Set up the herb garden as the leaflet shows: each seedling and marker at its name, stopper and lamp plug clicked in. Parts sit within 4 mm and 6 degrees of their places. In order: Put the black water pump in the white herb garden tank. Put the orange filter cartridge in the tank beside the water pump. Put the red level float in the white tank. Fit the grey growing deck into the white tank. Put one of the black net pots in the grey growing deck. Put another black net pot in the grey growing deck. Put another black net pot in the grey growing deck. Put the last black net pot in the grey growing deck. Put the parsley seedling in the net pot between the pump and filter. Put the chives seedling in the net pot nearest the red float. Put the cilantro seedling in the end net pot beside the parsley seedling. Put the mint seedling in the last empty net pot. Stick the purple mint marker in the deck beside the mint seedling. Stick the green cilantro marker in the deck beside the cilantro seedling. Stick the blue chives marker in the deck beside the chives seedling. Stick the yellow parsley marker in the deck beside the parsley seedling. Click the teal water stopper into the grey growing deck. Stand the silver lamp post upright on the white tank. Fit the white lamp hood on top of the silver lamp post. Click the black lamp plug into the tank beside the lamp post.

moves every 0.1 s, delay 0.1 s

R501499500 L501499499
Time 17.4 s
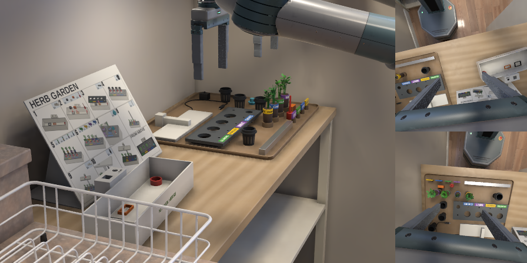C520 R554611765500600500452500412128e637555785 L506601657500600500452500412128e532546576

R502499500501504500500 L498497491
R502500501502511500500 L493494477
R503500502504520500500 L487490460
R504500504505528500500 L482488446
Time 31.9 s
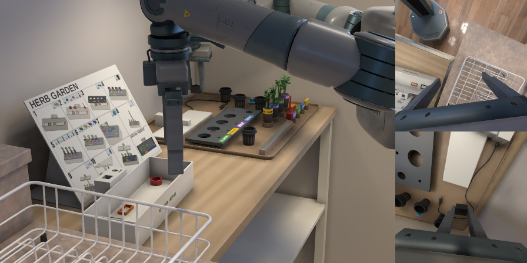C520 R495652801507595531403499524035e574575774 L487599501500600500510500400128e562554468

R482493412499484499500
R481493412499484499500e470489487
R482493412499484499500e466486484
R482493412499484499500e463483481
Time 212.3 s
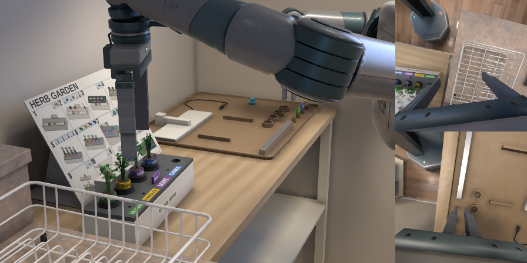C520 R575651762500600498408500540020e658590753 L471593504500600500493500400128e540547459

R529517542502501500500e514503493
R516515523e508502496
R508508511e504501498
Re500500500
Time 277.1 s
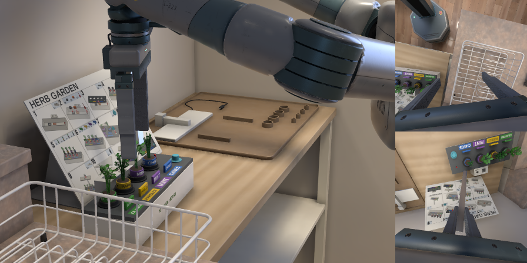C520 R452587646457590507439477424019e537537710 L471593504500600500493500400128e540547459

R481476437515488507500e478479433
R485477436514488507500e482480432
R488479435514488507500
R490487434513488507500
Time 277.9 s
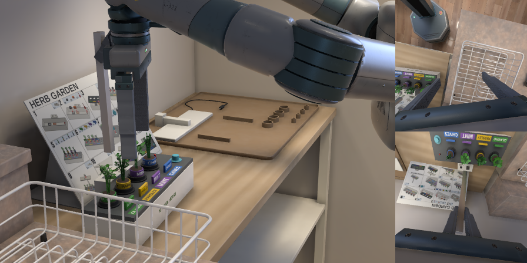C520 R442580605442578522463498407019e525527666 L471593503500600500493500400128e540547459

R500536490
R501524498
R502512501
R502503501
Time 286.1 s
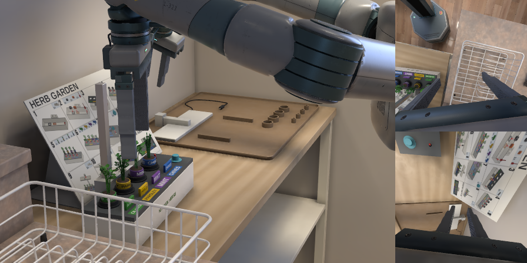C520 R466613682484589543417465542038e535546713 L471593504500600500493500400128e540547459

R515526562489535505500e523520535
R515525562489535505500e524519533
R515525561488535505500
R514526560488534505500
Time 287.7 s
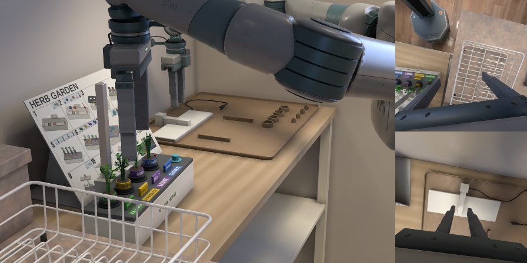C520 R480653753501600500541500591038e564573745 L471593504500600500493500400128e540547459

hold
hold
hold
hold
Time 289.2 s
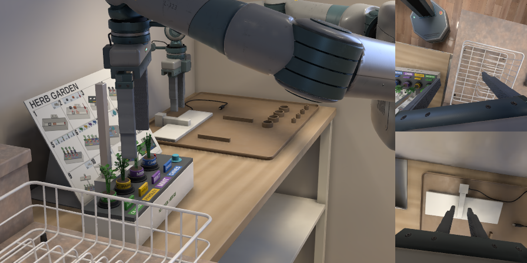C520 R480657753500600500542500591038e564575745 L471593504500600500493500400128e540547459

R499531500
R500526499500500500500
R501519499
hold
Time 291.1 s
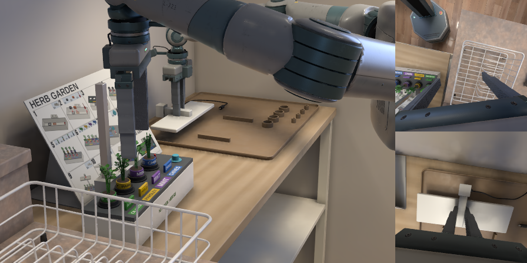C520 R482657749500600500542500591021e566575747 L471593504500600500493500400128e540547459

R532465444
R534469441499499499500
R534471439
R533472438
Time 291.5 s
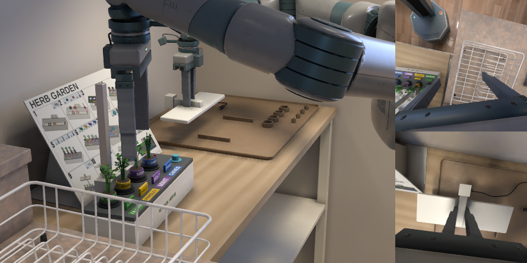C520 R491646732499600501541499591021e575570751 L471593504500600500493500400128e540547459

R532472437499499499500
R529472437e494487496
R525471435
R521470434499499499500
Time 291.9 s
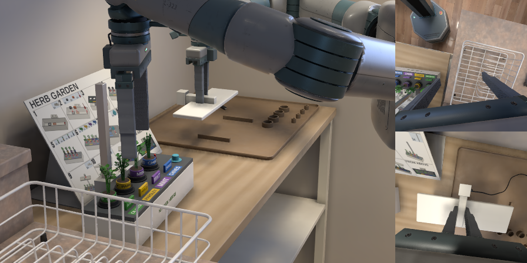C520 R501637712499600501540500592021e577567752 L471593504500600500493500400128e540547459

R516469433
R512468432499498499500
R507468432e460479474
R501468432e456476469
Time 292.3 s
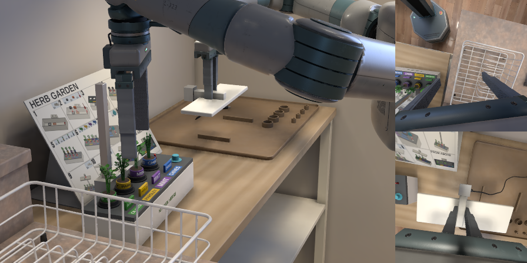C520 R507627690500600500539500592021e570562748 L471593504500600500493500400128e540547459

R495468433e454474464
R490468434500499500500
R484468435500498500500
R480468436
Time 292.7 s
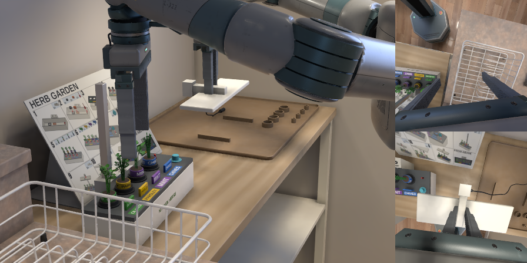C520 R506617668501600500538500592021e556553737 L471593504500600500493500400128e540547459

R474469439
R470470440499499500500
R466471443e462480443
R463471445
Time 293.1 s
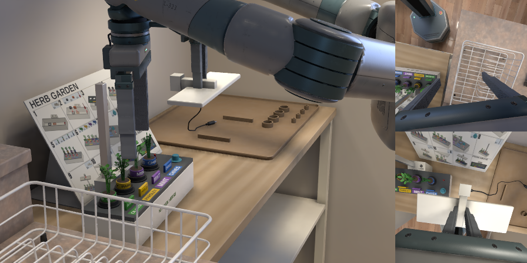C520 R499608650501600500537499593021e541546720 L471593504500600500493500400128e540547459

R459472447500499501500
R457473449
R455473450
R454473451500499502500
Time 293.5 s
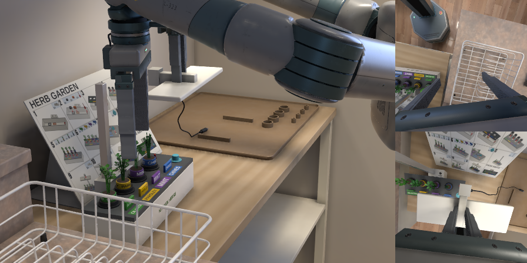C520 R484598629502600500536499593021e530540700 L471593504500600500493500400128e540547459

R454473452
R456474454
R463478461500499501500
R471482469
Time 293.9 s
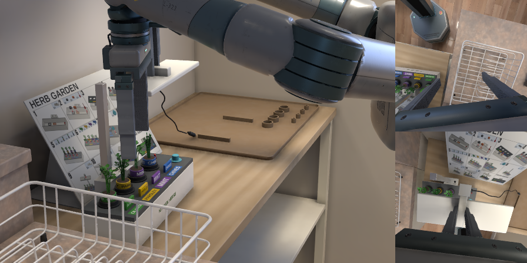C520 R469590613501600500535499594021e523537677 L471593504500600500493500400128e540547459

R482489482
hold
hold
R501498502
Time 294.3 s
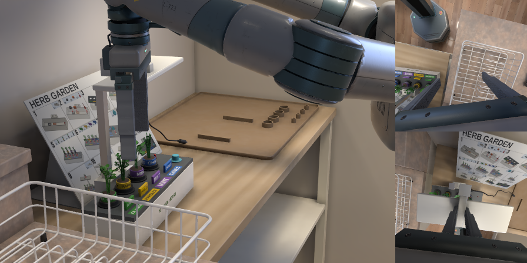C520 R461586604501600500534499594021e521535663 L471593503500600500493500400128e540547459

hold
hold
hold
hold
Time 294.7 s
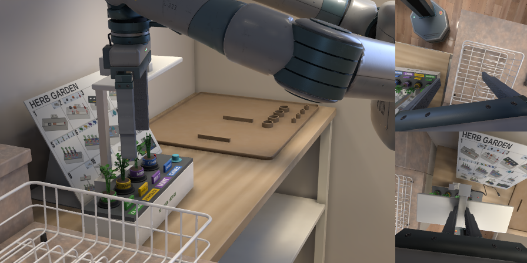C520 R460585604501600500534500594021e521535662 L471593504500600500493500400128e540547459

R503499503
hold
hold
hold
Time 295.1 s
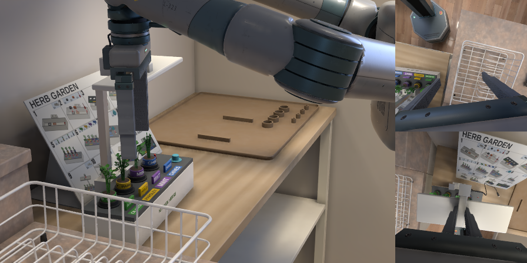C520 R461585605501600500534499594021e521535663 L471593504500600500493500400128e540547459

hold
hold
hold
R498499493
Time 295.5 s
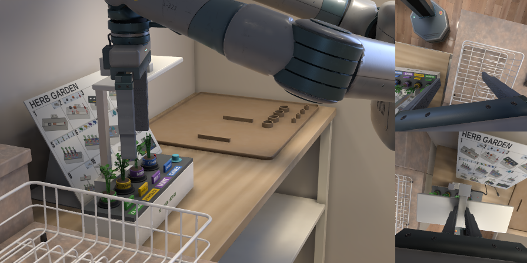C520 R461585605501600500534499594021e521535663 L471593504500600500493500400128e540547459

R495500484
R492501477
R492502476499500501500
R494503481
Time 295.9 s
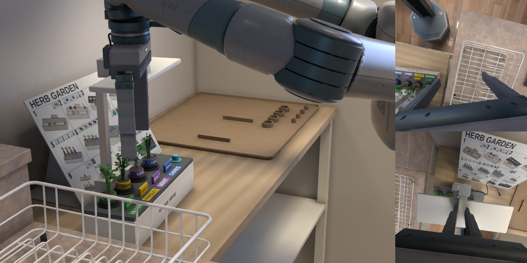C520 R459586601501600500534499594021e520536657 L471593504500600500493500400128e540547459

R497504488
hold
hold
R501499501
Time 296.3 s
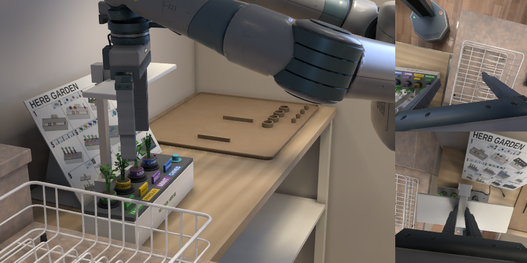C520 R457587595500600499534501594021e519537652 L471593504500600500493500400128e540547459

hold
hold
hold
R502501502501500500500
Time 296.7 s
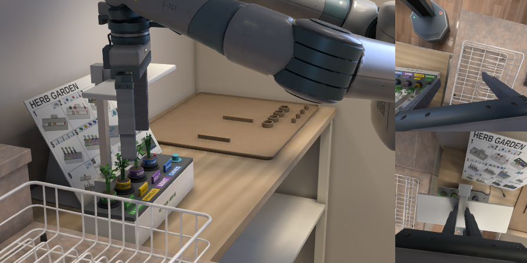C520 R457587595500600499534501594021e519537651 L471593504500600500493500400128e540547459

R502503502
R503504501
R502504501
R502502501
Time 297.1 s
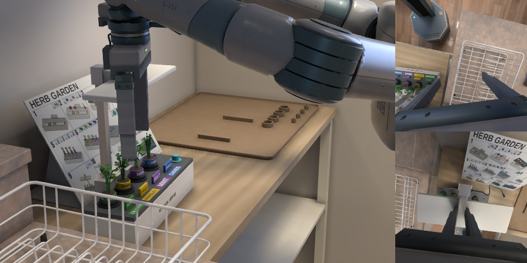C520 R457589595500600500534500594021e519538651 L471593504500600500493500400128e540547459

hold
hold
hold
R502506501
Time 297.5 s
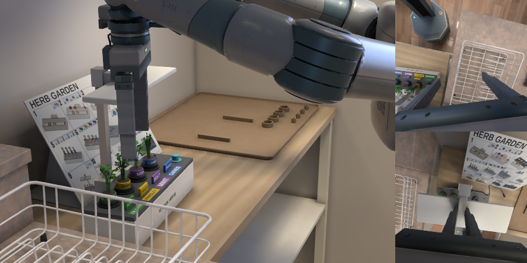C520 R457590595500600500534500594021e519538651 L471593504500600500493500400128e540547459

R502514501
R502519502
R502518502
R502513501
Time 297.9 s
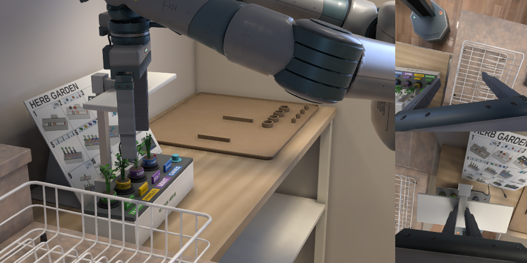C520 R457594595500600500534500594021e518540653 L471593504500600500493500400128e540547459

R502509501
R502505501
hold
hold
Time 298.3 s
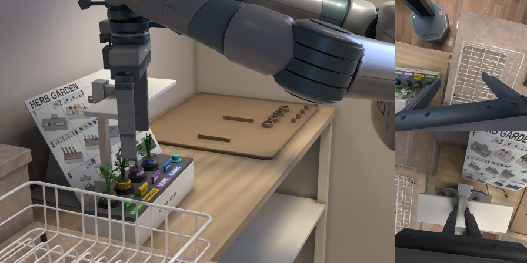C520 R457597595500600500534500594021e518542654 L471593504500600500493500400128e540547459

hold
hold
R502500501500500499512
R502499501
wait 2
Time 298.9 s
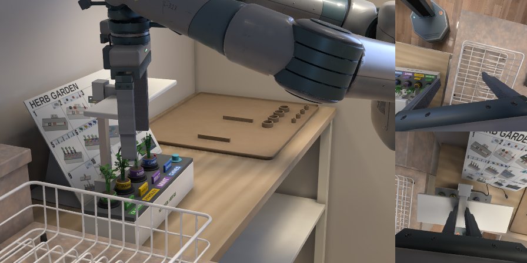C520 R457597595500600500534500594021e518542654 L471593504500600500493500400128e540547459

hold
hold
hold
hold
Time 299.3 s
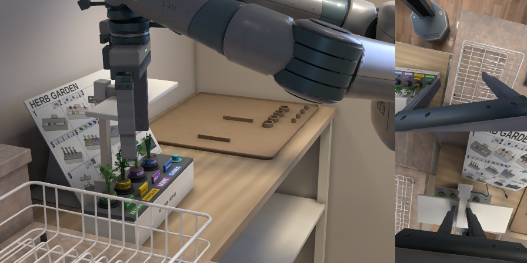C520 R457597595500600500534499594033e518542654 L471593504500600500493500400128e540547459

hold
hold
R502484501
R503468502
R507453503500499500500
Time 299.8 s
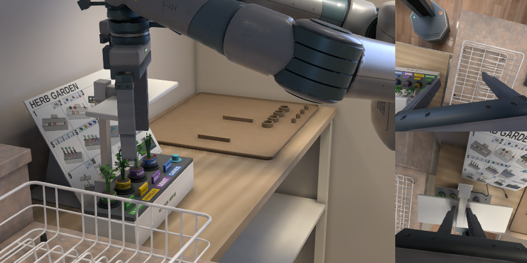C520 R457597595501600500534499594033e518542653 L471593504500600500493500400128e540547459

R515449506500498499506
R530454512500496499500
R544466519500494498500
R556485527500492497500
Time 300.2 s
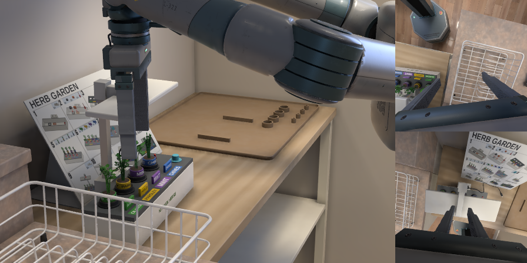C520 R461581596501600500532499595039e521534653 L471593503500600500493500400128e540547459

R561501532499491496500
R561514538499490496500
R556520543500489495500e511510564
R546525551500487494500
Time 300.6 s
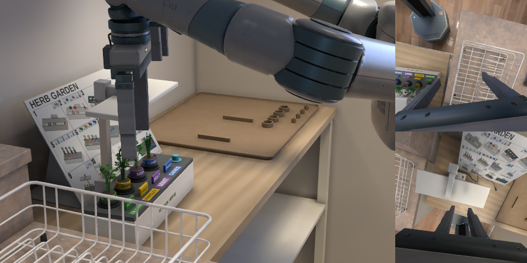C520 R479579605503600500523499597039e524531674 L471593504500600500493500400128e540547459

R534527558500486494500e514513557
R519529564500486493500e516513553
R507528567500486494500e515515547
R496527567500486494500e511521539
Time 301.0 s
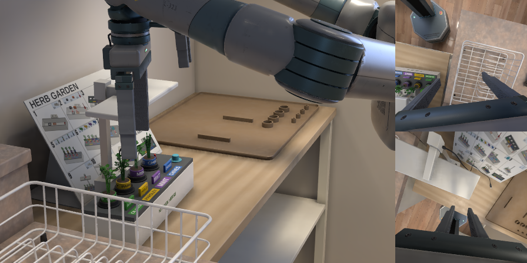C520 R491588623508600501508498600039e529535694 L471593504500600500493500400128e540547459

R488527566500486495500e508526534
R483530564500487495500e507522527
R481534562500488496500e508516523
R481538559501488496500e506517518
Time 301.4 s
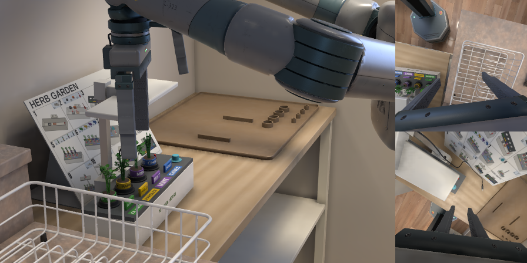C520 R489596642514599502494498600039e533541707 L471593504500600500493500400128e540547459

R482543555501489497500e503523516
R484548549501490497500e500529513
R486552543500491498500e499532512
R489554536500493498500e497532508
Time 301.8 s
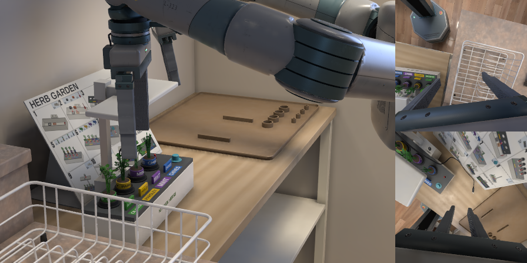C520 R482609661518598505480499598039e535548713 L471593504500600500493500400128e540547459

R491554530500494499500e497530506
R493554524501495499500
R495554520
R496555516500497500500
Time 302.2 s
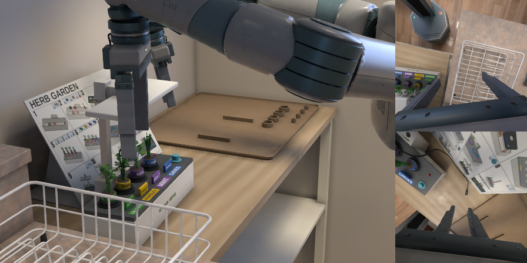C520 R477629674521598506472500596039e535558716 L471593504500600500493500400128e540547459

R497557513500498500500
R498558509500498500500
R499557507
R500552504
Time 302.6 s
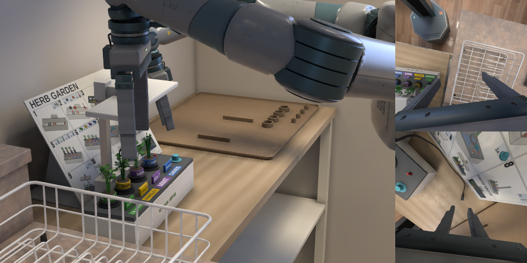C520 R476645678522597507469500595039e534568717 L471593504500600500493500400128e540547459

R501545502
R501530501
hold
hold
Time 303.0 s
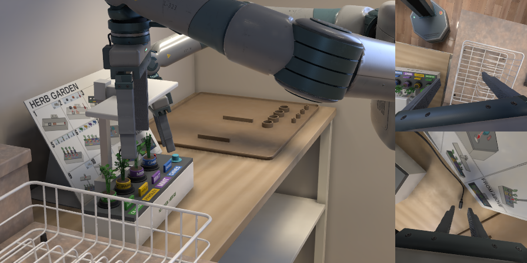C520 R476664679522597508468500595039e533576716 L471593504500600500493500400128e540547459

R501500500
hold
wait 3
R500499500
hold
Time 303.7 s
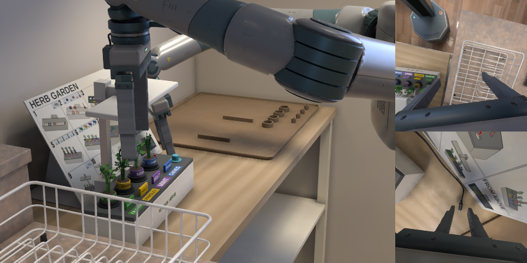C520 R476665679521597508468500595039e533577716 L471593504500600500493500400128e540547459

hold
hold
R502508499
R502516498499499500500
R502520498
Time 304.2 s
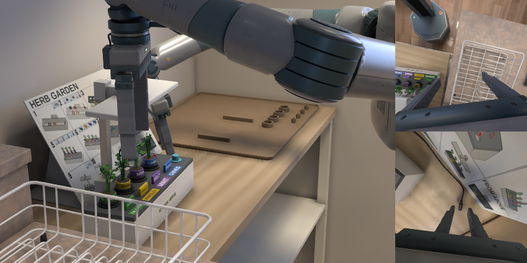C520 R475665679521597508468500595039e533577716 L471593504500600500493500400128e540547459

R501517499
R502510500
hold
hold
